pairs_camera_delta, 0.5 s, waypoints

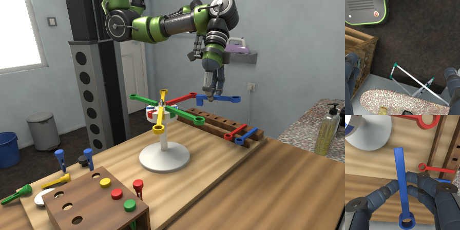R 123 -59 675, 5 89 45, 52 -41 75, 6, tips 0 -12 144, 12 11 146, -12 12 146. L 175 -382 1313, 3 91 40, 51 -36 78, 126, tips 0 75 145, 12 -74 147, -12 -74 147. Base. Camera 449, -3 -91 -41

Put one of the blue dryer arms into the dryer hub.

R: position x=-82 y=-7 z=-25 rotation rx=+1.3 ry=-30.3 rz=-7.8 grip=-6 thumb thumb_x=+0 thumb_y=+19 thumb_z=-10 index index_x=+0 index_y=-15 index_z=-7 middle middle_x=+0 middle_y=-14 middle_z=-6 | L: position x=+0 y=+0 z=+0 rotation rx=-0.2 ry=+0.1 rz=+0.1 | base forward=+0 left=-1 turn_left=+0.0
